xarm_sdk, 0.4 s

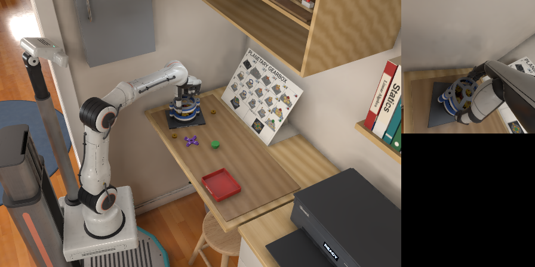R 493 441 105, 2 0 -100, 52 85 1, 104, tips 21 4 177, 35 129 178, 9 129 178, -15 61 80, -31 59 72. Base. Camera 215 -1037 1245, 18 73 -67, 97 -23 1
arm.set_servo_cartesian([493.1, 440.6, 105.0, 179.3, 1.1, 148.6])
arm.set_gripper_position(645)
arm.move_thumb(21.0, 4.4, 176.6)
arm.move_index(34.5, 128.8, 178.2)
arm.move_middle(9.0, 129.5, 177.9)
arm.move_ring(-14.7, 60.7, 79.6)
arm.move_little(-31.2, 59.1, 72.2)
base.move(0.0, 0.0, 0.0)

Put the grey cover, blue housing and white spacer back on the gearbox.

arm.set_servo_cartesian([492.9, 441.1, 103.2, 179.3, 1.2, 148.6])
arm.set_gripper_position(553)
arm.move_thumb(21.3, 26.4, 176.6)
arm.move_index(33.7, 117.1, 178.8)
arm.move_middle(8.8, 119.4, 177.6)
arm.move_ring(-14.3, 60.6, 79.0)
arm.move_little(-30.4, 59.1, 72.1)
base.move(0.0, 0.1, 0.0)
